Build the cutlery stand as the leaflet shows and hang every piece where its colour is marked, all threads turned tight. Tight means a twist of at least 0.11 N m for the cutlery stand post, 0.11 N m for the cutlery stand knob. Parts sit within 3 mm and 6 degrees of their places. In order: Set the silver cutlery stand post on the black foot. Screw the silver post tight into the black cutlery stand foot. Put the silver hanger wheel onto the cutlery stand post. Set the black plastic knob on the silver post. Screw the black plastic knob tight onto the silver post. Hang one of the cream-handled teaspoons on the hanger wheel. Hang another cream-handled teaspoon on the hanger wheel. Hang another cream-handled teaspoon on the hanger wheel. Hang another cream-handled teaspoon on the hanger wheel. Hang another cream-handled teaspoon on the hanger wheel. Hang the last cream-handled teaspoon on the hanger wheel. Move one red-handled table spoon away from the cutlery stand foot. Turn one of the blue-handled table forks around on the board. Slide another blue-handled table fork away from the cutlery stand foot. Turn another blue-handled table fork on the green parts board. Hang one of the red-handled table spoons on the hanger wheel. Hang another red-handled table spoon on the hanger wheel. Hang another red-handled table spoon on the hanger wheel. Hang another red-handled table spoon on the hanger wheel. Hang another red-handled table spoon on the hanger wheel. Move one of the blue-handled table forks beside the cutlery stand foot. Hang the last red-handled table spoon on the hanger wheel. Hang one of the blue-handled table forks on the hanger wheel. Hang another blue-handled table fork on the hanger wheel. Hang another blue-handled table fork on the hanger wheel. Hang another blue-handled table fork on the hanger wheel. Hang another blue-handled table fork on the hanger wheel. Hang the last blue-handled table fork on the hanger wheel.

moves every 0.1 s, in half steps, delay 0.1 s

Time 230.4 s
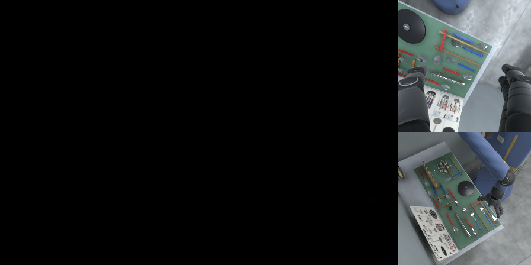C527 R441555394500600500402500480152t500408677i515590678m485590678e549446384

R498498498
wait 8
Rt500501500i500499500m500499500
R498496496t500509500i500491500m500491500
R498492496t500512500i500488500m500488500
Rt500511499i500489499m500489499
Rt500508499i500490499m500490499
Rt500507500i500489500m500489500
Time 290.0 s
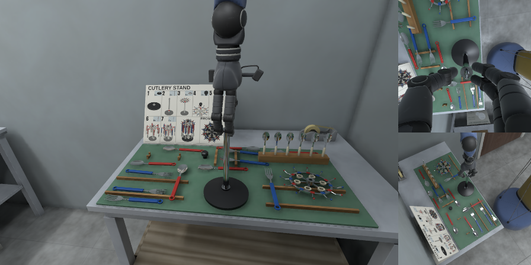C527 R515559383500600500476500403028t500474677i515524678m485524678e596431327

R496496498500406500500e498492501
R496496498500404500500
R496496498500404500500e498488501
R495498496500404500500
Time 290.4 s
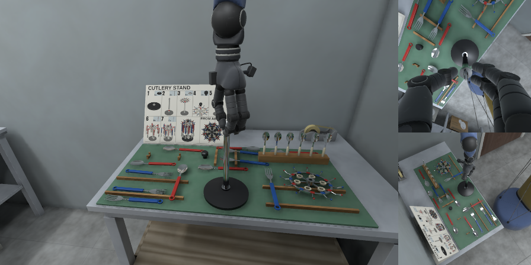C527 R514559383500600500546500411028t500474677i515524678m485524678e595428328

R495498496500404500500e498490501
R498498497500404500500
R499496498500406500500
R498496497500404500500e498488501
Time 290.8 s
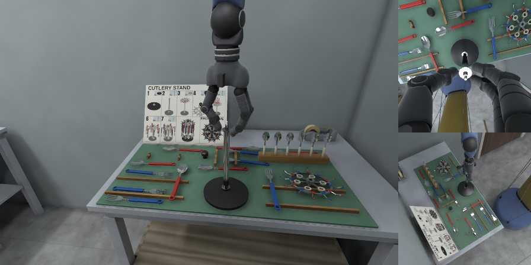C527 R514559382500600500593500464028t500474677i515524678m485524678e594425329

R496498495500402500500
R498498497500404500500
R498498497500414500500e499492498
R498496497500430500500t500503500i500497500m500498500
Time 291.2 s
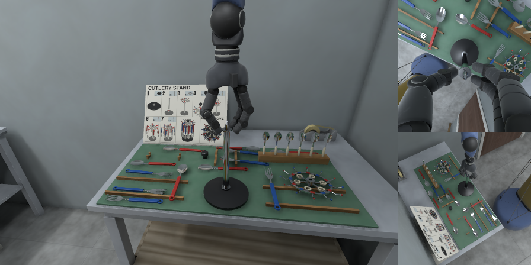C527 R514559382500600500593500536028t500474677i515524678m485524678e593423330

R498496497500458500500t500505500i500495500m500496500
R499496498500484500500t500505500i500495500
Rt500500499i500495500m500496500
Rt500499500i500495500m500496501
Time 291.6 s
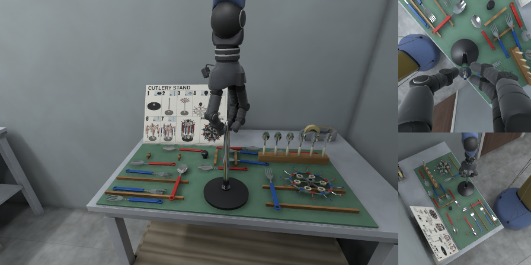C527 R514559382500600500576500565021t500477677i515520678m485521678e593421330

Ri500495500m500496501
Ri500499500m500495500
Rt500502499i500498499m500498499
Rt500507497i500495498m500496498
Rt500510496i500493497m500494497
Rt500509497
hold
Ri500494498
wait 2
R498496497500526500500
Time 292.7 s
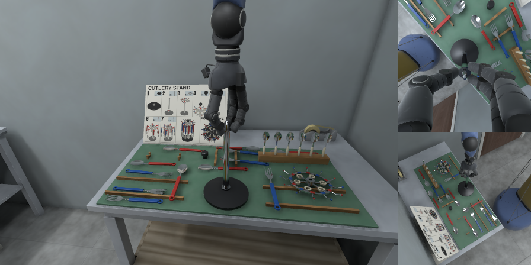C527 R514559382500600500576500565017t500477676i515516678m485517678e593421330

R496496498500556500500
R497496500500578500500m500494498e505512494
R497496500500590500500t500509497i500492497m500492497
R497496500500594500500t500511497e505510494
